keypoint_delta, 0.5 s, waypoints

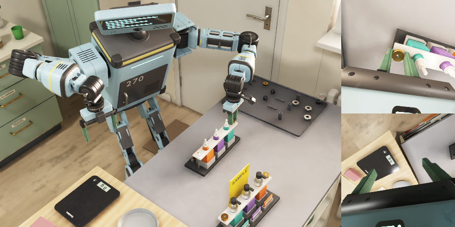R -332 1038 1185, 0 100 0, 83 0 55, 110. L 217 1243 1462, 0 100 -1, -59 -1 -81, 27. Base. Camera 1362, -4 63 78, 100 6 0

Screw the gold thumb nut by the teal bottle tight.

R500500500 L501500500505500541490500462 B500500500
